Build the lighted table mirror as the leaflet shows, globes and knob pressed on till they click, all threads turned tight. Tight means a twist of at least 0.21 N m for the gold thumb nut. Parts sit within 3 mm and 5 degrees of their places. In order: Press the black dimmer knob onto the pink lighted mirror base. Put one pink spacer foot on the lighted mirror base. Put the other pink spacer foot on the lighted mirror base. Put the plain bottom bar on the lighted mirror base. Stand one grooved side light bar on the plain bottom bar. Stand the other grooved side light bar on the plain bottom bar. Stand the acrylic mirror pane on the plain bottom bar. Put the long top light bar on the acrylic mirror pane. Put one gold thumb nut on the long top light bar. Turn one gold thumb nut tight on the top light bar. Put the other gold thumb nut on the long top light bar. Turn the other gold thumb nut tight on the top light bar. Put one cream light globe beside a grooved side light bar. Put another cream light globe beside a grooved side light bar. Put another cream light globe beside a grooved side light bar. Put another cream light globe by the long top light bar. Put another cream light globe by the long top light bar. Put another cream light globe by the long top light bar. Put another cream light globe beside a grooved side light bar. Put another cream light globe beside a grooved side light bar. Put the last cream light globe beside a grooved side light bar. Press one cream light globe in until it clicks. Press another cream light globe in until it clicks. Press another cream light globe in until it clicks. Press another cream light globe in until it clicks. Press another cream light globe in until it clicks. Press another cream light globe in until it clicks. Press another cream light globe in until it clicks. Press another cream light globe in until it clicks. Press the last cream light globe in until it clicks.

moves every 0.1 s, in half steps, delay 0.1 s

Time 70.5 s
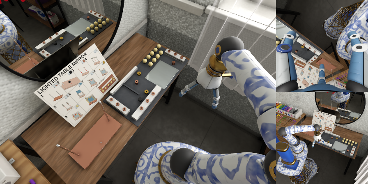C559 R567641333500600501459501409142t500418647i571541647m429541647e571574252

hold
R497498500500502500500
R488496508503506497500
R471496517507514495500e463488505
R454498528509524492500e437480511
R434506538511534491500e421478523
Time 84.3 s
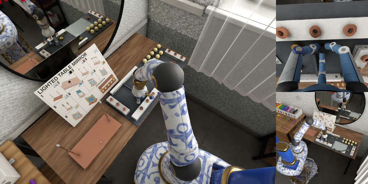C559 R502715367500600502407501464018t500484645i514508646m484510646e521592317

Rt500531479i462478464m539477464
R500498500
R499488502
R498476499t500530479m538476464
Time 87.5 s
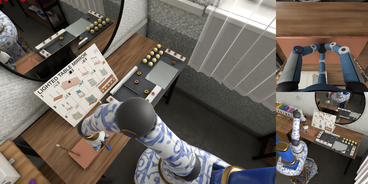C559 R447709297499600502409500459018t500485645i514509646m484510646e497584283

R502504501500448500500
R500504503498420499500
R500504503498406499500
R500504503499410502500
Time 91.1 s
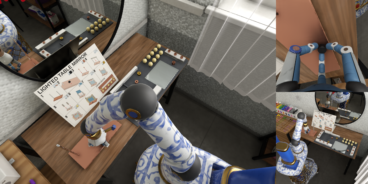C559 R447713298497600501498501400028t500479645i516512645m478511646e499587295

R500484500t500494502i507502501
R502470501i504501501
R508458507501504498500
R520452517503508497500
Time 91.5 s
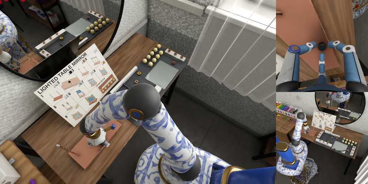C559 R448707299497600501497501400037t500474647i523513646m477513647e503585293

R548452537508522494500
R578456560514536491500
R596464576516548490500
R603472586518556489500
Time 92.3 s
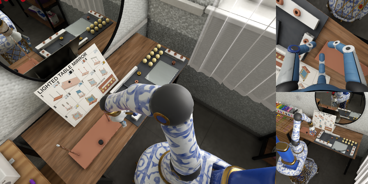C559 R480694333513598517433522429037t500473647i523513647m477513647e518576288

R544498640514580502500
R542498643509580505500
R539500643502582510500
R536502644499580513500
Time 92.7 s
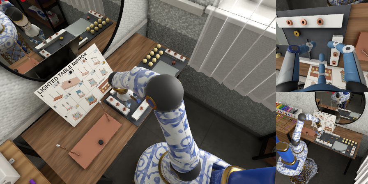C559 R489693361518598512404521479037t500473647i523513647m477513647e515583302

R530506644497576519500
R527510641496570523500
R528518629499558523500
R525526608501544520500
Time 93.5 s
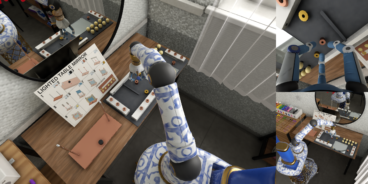C559 R498701399501600502408500540037t500473647i523513647m477513647e519604328

hold
hold
R497526503
R496550505
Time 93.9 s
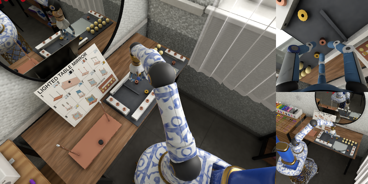C559 R498702399501600502408500540037t500473647i523513647m477513647e519605329

R497556503
R499544502
R500526500
hold
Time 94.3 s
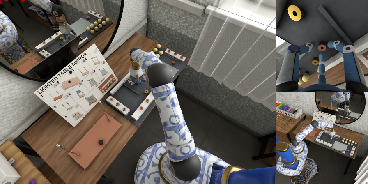C559 R497712400501600502408500540037t500473647i523513647m477513647e518610332

hold
Rt500503500i498499500m503499500
R500500500t500505500i496498500m504498500
Rt500505500m504498500
Rt500505500i496497500m504497500
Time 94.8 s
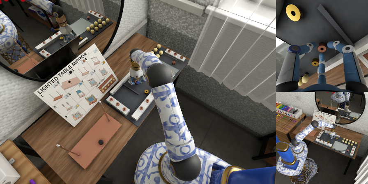C559 R497712400501600502408500540033t500476647i522513647m478512647e518610332

Rt500505500i496497500m504497500
Rt500504500i496497500m504497500
Rt500502499i497498499m503498499
Rt500506498i493496497m508496497
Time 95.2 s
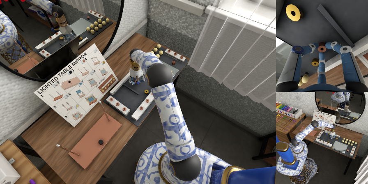C559 R497712400501600502408500540022t500482647i517509647m483509647e518610332

Rt500509496i489494494m512494494
Rt500510496i488494494m512494494
Ri489494494
hold
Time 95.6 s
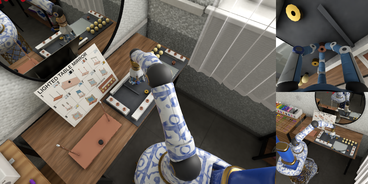C559 R497712400501600502408500540018t500484646i515509646m485509646e518610332

Rt500508496m510493494
hold
hold
R500488500
R498476499
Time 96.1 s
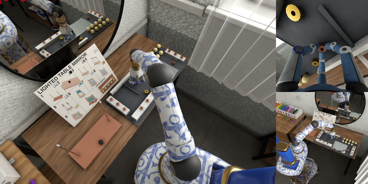C559 R497712400501600502408500540018t500483646i515509646m485508646e518610331

R493462496
R481452494499496502500
R454440483499492502500
R426434469500488500500
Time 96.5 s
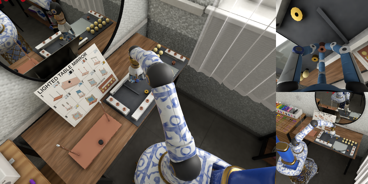C559 R495705399501600502408500539018t500483646i515509646m485508646e518607329

R405432456500484500500
R399432448500482500500
R398434440498482499500
R398436431498482499500i490493495
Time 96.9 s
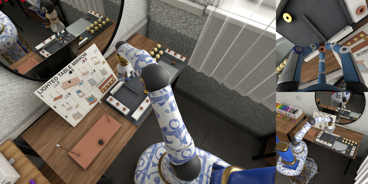C559 R475689389500600503404500528018t500483646i515509646m485508646e510600320

R401438428500482500500
R406440422499482502500
R411440416499482502500
R415442412499482502500
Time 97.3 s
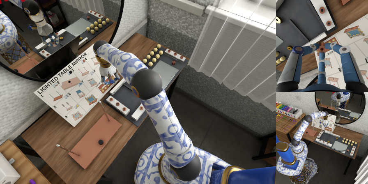C559 R455677374500600502401500515018t500483646i515508646m485508646e504595311

R419442407500480500500
R425442404498480499500
R430442398498482499500
R435442395499482502500
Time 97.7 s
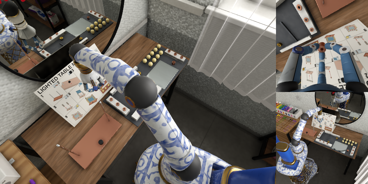C559 R440666357500600503400500503018t500483646i515508646m485508646e500592304

R444444392499480502500
R449444388500480500500
R456444384498480499500
R461444381498480499500
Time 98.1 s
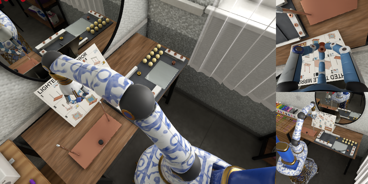C559 R427654334499600503401500489018t500483646i515508646m485508646e498588293

R470448380499480502500
R475448377499480502500
R483450374498480499500
R491456374498480499500
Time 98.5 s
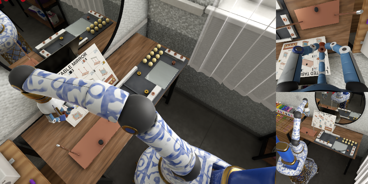C559 R420643309499600503403499475018t500483646i515508646m485508646e498584284

R497468385500482500500
R504480402500484500500t500509496i490493495m509493495
R505502437497490500500
R504520471497496500500
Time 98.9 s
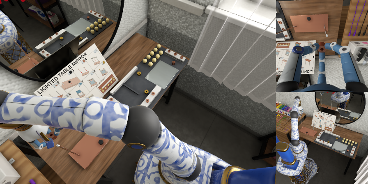C559 R419636283499600503408500461018t500483646i515508646m485508646e500581274

R501518493
R501508498500498500500
R500502500
hold
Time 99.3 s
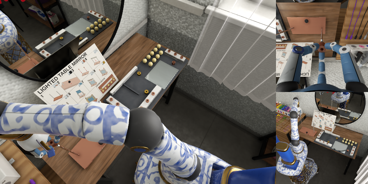C559 R419639281499600502408500460018t500483646i515508646m485508646e500580274

R499502502
R500514500498500499500
R502526501
R502528501500500497500
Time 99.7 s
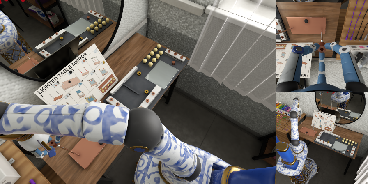C559 R419642281499600502408500460018t500483646i515508646m485508646e500581274

R502522501
R500516500
R500512500
R500508500
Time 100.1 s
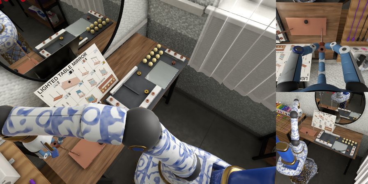C559 R419646281500600502408501460018t500483646i515508646m485508646e499581274

hold
hold
hold
R500504503496500499500
R499508504491500498500
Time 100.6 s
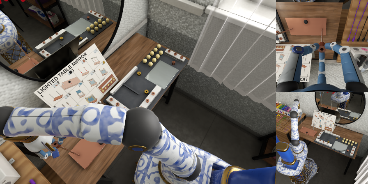C559 R419647281500600502408501460018t500483646i515508646m485508646e499581274

R499510504491500498500
R500510503
R502512501500500500500
R500510500503500503500
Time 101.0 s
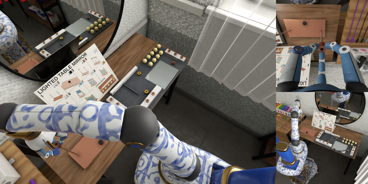C559 R419649281501600497408500460018t500483646i515508646m485508646e498582276

R500506500
hold
hold
hold
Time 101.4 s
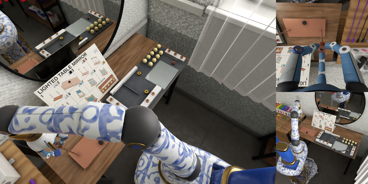C559 R419650281500600498408500460018t500483646i516508646m485508646e499582276

R501508498507500501500
R501514496517500502500
R501518493528500501500
R501520493537500498500
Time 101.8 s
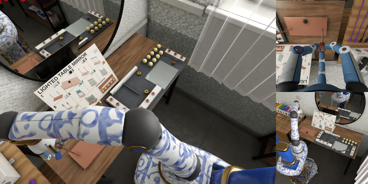C559 R419652281500600509408503460018t500483646i515508646m485508646e499581273

R500524494541500496500
R498526493544500496500
R501528493544500496500
R501530493541500496500t500510495i492493496m509493495
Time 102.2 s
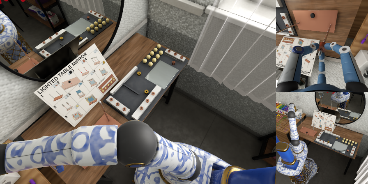C559 R419657280502593538409517463018t500483646i514508644m484508646e496583265

R501544496530500497500i494494497
R501560498518500497500
R502576501i495494498m512494494
R502586501
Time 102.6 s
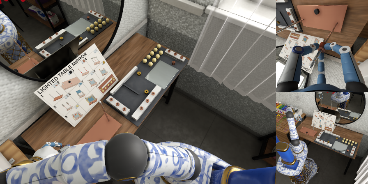C559 R419666280504586551409524466019t500482646i514508644m483507646e492585261

R502590501
R500590500t500509496m511495495
R501590498i492496497
R501590498t500510496m512494494
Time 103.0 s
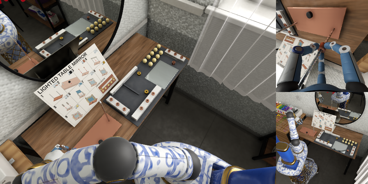C559 R419687280504586551409524466019t500483646i516506645m483508647e484592260

R503588500
R500584500i491496496m513494493
R500568500
R500552500
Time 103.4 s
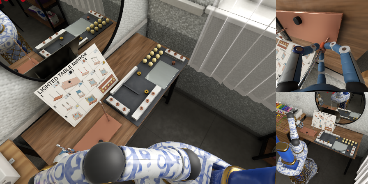C559 R418704280504586551409524466019t500484646i515507645m482508647e477599258

R500536500
R500526500t500507496i493497497m510495495
R500514500t500502499i498499499m504498499
R500506500t500499500i501500500m499500500
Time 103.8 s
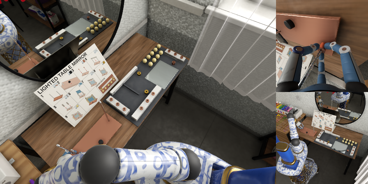C559 R418710279504586550409524466019t500484646i515508645m482508647e475602258

Rt500499500m499501500
Rt500498500i502501500
Rt500498500i503502500m499501499
Rt500494500i506504500m496503499
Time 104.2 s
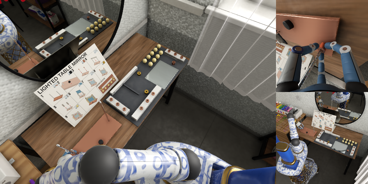C559 R418710279504586550409524466024t500481646i517508645m480509647e475602258

Rt500492500i506504501m496504500
Ri504504501
Ri502503501
hold
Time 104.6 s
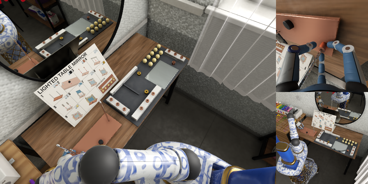C559 R418710280504586551409524466037t500473646i522513646m477513647e475602258

Ri502501500m500501500
R500498500i502501501
Ri502502501
R500498500
R500496500i501501500
hold
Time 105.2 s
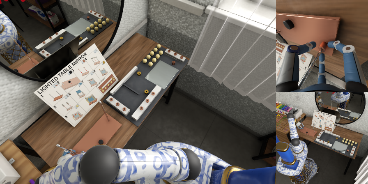C559 R418710279504586551409524466038t500473646i523514647m477513647e475602258

hold
hold
R501496498t500499500m499501500
R500490494
R499484480
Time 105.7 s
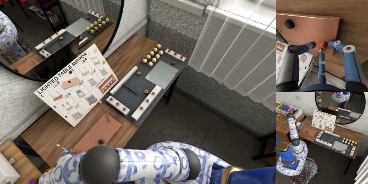C559 R418709279504586551409524466039t500473646i524514647m476513647e475602258

R496478465i499499500m501499500
R493472454t500503499i495497498m506497498
R486468453497502500500t500501500i500499500m501500500
R462460461485510505500
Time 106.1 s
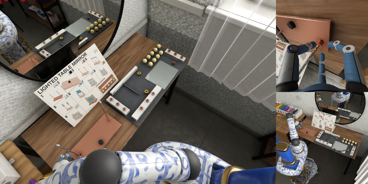C559 R417704272504586550409524466035t500474646i522513646m479512646e476601255

R436452479472518510500t500499501i502501501
R412452521463524518500
R402456563460524524500m499500500
R416460602465524525500
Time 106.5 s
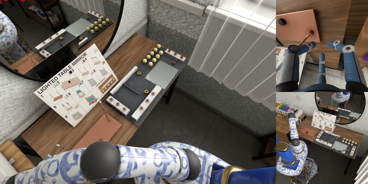C559 R403695271501595532404509475037t500473647i523513646m477514647e475602260

R441460624473524524500
R476466636481522518500
R506472641488520511500e524494582
R534480637493520502500
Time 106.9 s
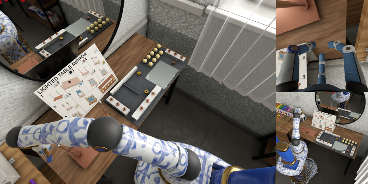C559 R394686299491598515401492493038t500473647i523513647m477513647e477603282

R556486630495520496500
R574494621498520493500
R584498617497518492500
R591504612497518492500
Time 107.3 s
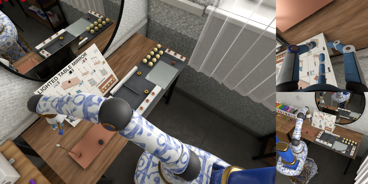C559 R409685325497599513400496507038t500473647i523513647m477513647e484600294

R593508609495516493500
R597512604497516495500
R600516601495514496500
R604516597495514496500
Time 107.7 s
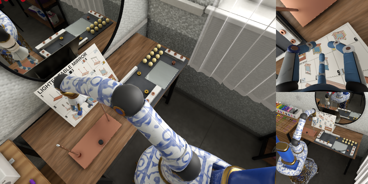C559 R429687347501600510402500518038t500473647i523513647m477513647e494597303

R608520592494514498500
R613520586496514499500
R617522582496514499500
R621522575497514500500
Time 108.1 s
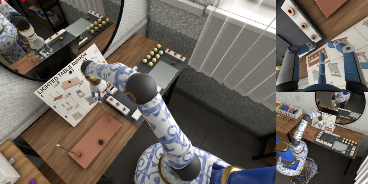C559 R453692365503600506404502528038t500473647i523513647m477513647e504596312

R623524569496514502500
R627524561497514503500
R628526554497514503500
R619522543499512502500
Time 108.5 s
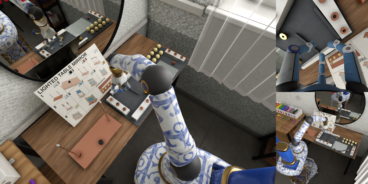C559 R476697377502600503407501536038t500473647i523513647m477513647e513595317

R604518536499510502500
R578514523499508502500
R552510514499506502500
R526504504
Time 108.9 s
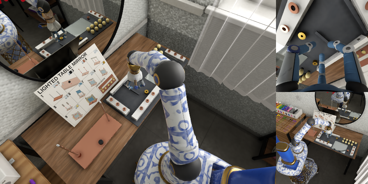C559 R497701384500600502410500543038t500473647i523513647m477513647e524594321

R509500502
hold
hold
hold
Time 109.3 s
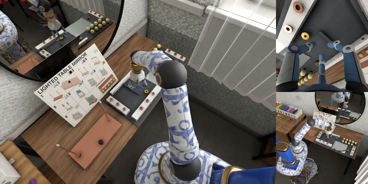C559 R498701384501600502410500543038t500473647i523513647m477513647e525594321

B499496498
B498489494
B497480490
B496472486
B495466483
